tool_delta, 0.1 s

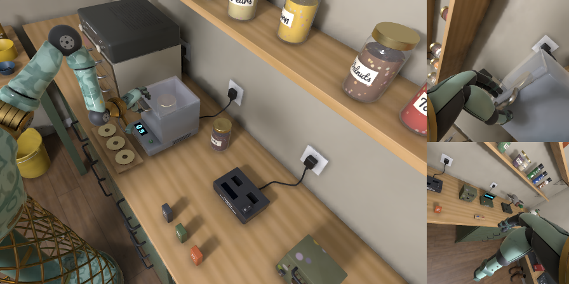R -249 313 0, 0 100 0, 99 0 -14, 81, tips 13 -10 103, 18 89 104, 3 90 105. L -192 650 708, 27 80 53, -36 60 -71, 37, tips 13 -14 104, 18 -62 105, 4 -65 106. Camera 838, 6 76 64, 100 -8 0

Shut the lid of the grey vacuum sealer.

R504502499500500500500 L505504491496500500486t500500500i500508498m500518495
